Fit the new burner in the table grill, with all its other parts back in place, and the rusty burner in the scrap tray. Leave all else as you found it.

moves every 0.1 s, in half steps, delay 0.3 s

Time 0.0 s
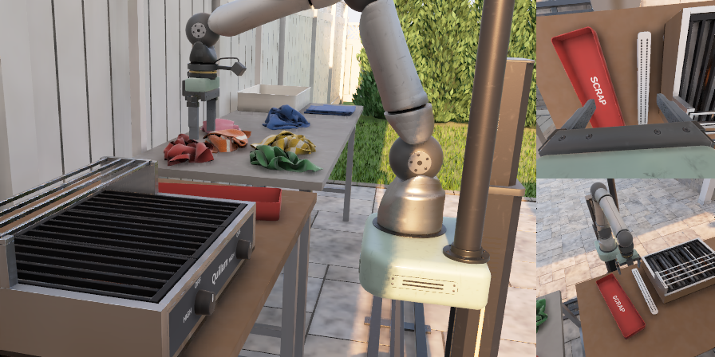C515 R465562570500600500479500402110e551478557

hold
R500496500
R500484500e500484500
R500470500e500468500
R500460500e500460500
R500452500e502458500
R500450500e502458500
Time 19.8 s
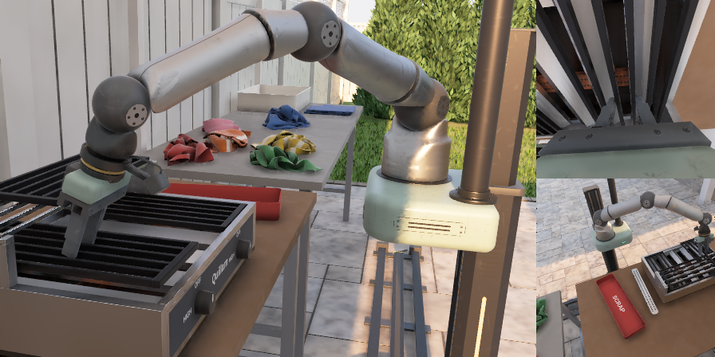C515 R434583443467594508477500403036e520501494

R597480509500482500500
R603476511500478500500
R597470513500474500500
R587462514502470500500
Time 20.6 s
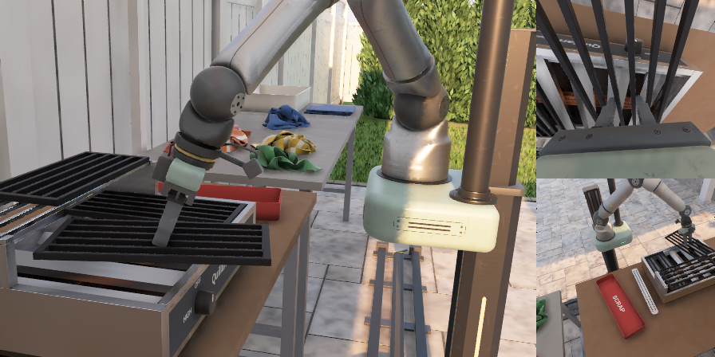C515 R467578446465594498505500400036e539472501

R490454525500468502500
R472460534500466502500
R457466545500466502500
R446472550500468502500
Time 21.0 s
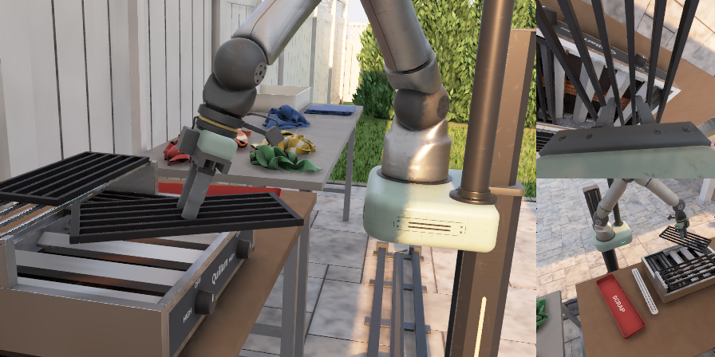C515 R473568450468594489533500406036e542463513

R438476555500470502500
R432478561500468500500
R426482564498468500500
R421484566498470502500e443530566
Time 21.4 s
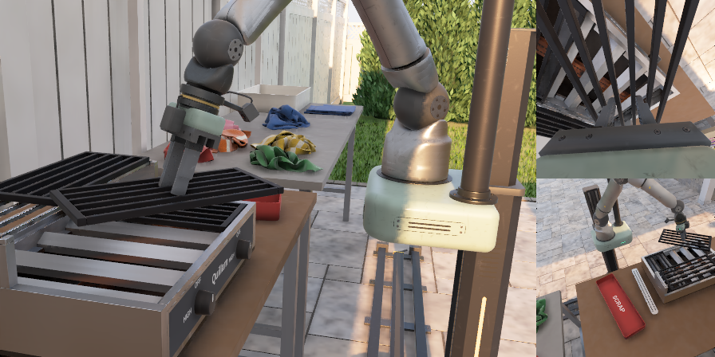C515 R464563458472594480559501419036e536461525

R421486566500470502500e444536562
R421486566500470502500e448540552
R422490564498472502500e449546546
R422490564498472502500e451552540
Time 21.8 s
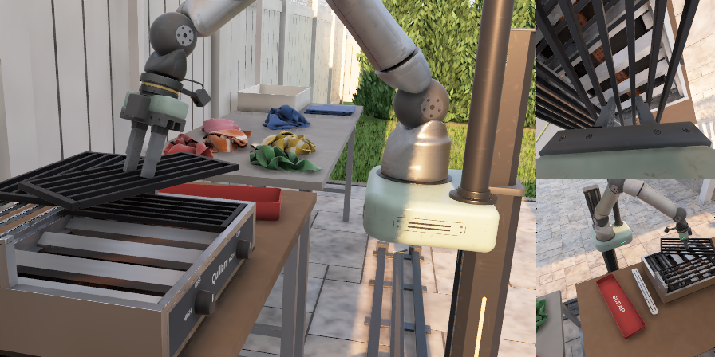C515 R448560472479594474578500438036e524466540

R420492564498474502500
R424494560498476502500
R437500549498480502500
R453506538498486504500
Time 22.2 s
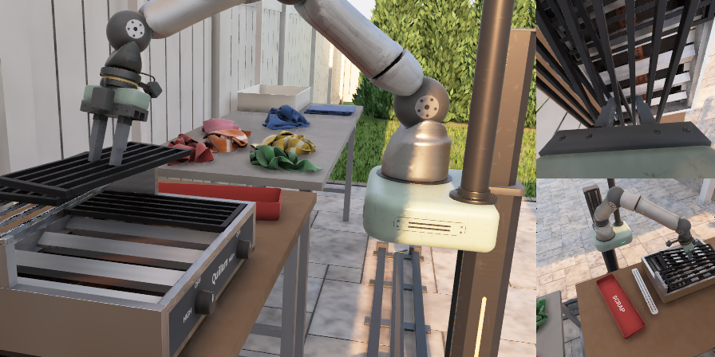C515 R430560486487594469592500460036e511478551

R474512522
R491514509500500502500
R500506500500500500500
hold
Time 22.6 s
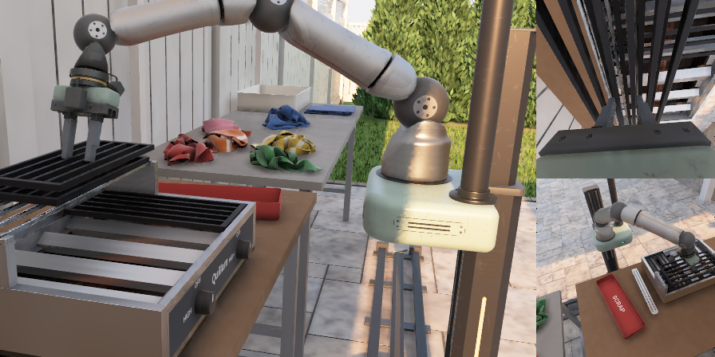C515 R416562497492594467597500477036e502491554

R500492502
hold
hold
R502500500500500500510
